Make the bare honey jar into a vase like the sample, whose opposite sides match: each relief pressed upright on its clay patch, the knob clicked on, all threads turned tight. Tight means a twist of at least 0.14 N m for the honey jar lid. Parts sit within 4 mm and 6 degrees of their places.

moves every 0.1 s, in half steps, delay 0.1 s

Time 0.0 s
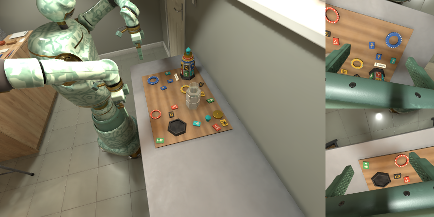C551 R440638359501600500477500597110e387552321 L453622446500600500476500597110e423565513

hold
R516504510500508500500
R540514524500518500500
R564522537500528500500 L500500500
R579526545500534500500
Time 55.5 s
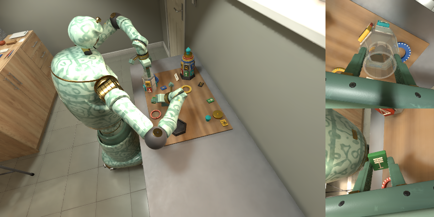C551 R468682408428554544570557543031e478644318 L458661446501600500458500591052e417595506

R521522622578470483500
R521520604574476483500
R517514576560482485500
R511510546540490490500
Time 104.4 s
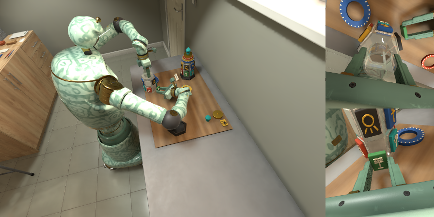C551 R474688437422530554557501582031e493648342 L457661446500600500542500409052e419602508

R470494522
R474496518502500500500
R480500512
R484500510
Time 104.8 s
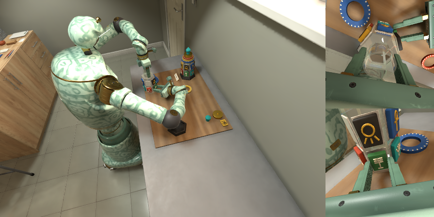C551 R468687441421529554557500582031e493649344 L457661446500600500542500409052e419602508

R488500508
hold
hold
hold
R492500504502500502510
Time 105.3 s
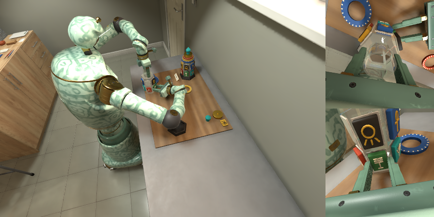C551 R467687441422530555557500582031e493649344 L457661446499600500542501409052e419602508

R492500504502500502507
hold
hold
hold
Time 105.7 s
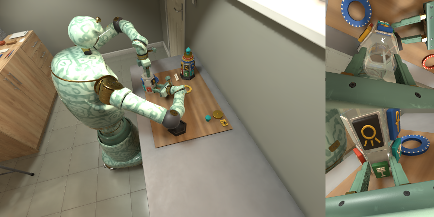C551 R467687442421529555557499582038e493650345 L457661446499600500542500409052e419602508

hold
R510500490486500478504
R522502482474500460500
R516514490478500468500
R496530504
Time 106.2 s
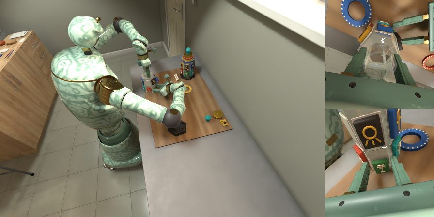C551 R468687441425540553557499582042e494645343 L457661446499600500542501409052e419602508

R486532508
R488524506
R494514504
hold
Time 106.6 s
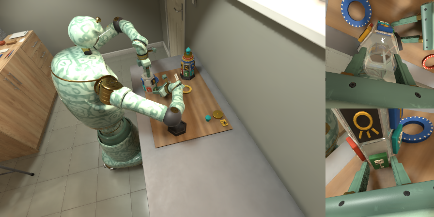C551 R467693441429550549557500582042e495646345 L457661446499600500542501409052e419602508

hold
hold
R502500498
R504500498
hold
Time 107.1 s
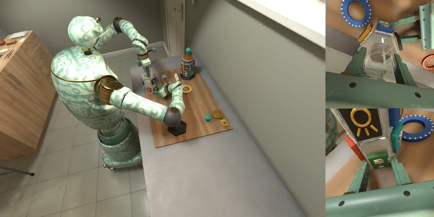C551 R467694441429550549557500582042e495646345 L457661446499600500542500409052e419602508

hold
hold
R500500500500500500460
R500500500500500500460
R500500500500500500469
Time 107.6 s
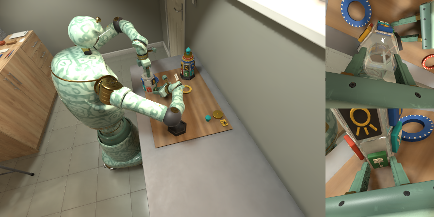C551 R467694441429550549557500582040e495646345 L457661446500600500542500409052e419602508

hold
R512492492
R532476480
R540468474500500502500
R530472480500500504500
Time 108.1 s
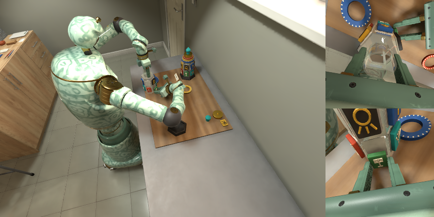C551 R470692439429550550557499582031e495645344 L457661446500600500542500409052e419602508

R516484490502500506500
R506492496
hold
hold
